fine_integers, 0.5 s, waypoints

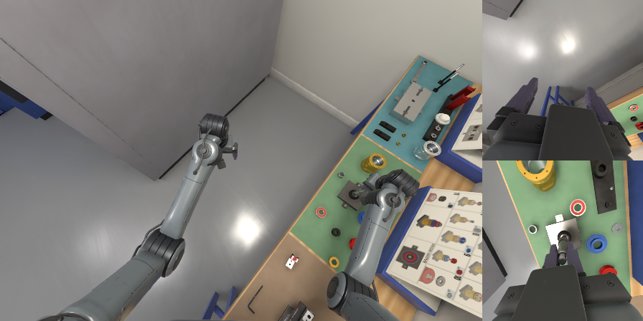R 412 -505 135, 15 -14 -98, -70 -71 0, 19. L 513 83 217, 0 0 -100, 0 -100 0, 94. Base. Camera 216 1 929, 36 1 -93, 2 -100 0
41217,-50491,13462,28258,-11548,2956,1934,51301,8312,21704,-31412,-2,0,9400,0,0,0

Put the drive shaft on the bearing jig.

41221,-50691,12862,28269,-11547,2953,0,51302,8316,21643,-31414,-2,-2,9400,-11,6,-3
